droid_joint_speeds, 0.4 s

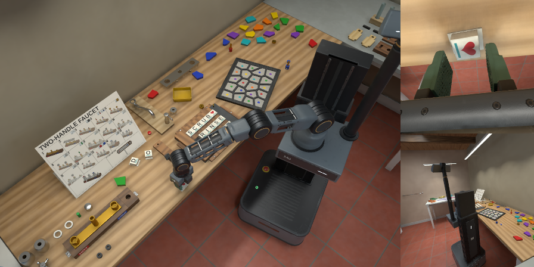R joints 41 67 44 0 69 60, 536 -414 47, 1 0 -100, -98 19 0, 45. Torso joints 516. Base. Camera 1100 3 1419, -50 -28 -82, -48 88 -1

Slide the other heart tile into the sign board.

[0.00, 0.09, -0.02, 0.00, -0.07, -0.01, 0.57, 0.000, 0.000, 0.000, 0.000]
